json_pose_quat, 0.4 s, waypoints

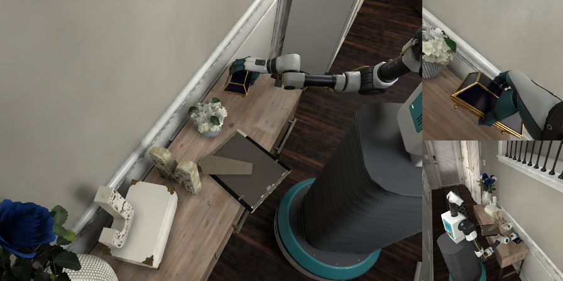R 535 -402 884, 54 -9 -84, 83 -14 55, 85, tips 16 -6 125, 21 94 125, 4 94 125, -13 94 121, -28 87 109. Base. Camera 517 465 1798, 10 -51 -86, -99 -11 -6
{"arm": {"position": [0.535, -0.402, 0.884], "rotation": [0.217, 0.730, 0.620, 0.187], "gripper": 0.085, "thumb": [0.016, -0.006, 0.125], "index": [0.021, 0.094, 0.125], "middle": [0.004, 0.094, 0.125], "ring": [-0.013, 0.094, 0.121], "little": [-0.028, 0.087, 0.109]}, "base": [0.000, 0.000, 0.000]}

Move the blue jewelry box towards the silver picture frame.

{"arm": {"position": [0.534, -0.402, 0.886], "rotation": [0.218, 0.730, 0.620, 0.186], "gripper": 0.070, "thumb": [0.013, 0.034, 0.126], "index": [0.020, 0.068, 0.124], "middle": [0.004, 0.079, 0.124], "ring": [-0.012, 0.086, 0.121]}, "base": [0.010, 0.088, -0.127]}
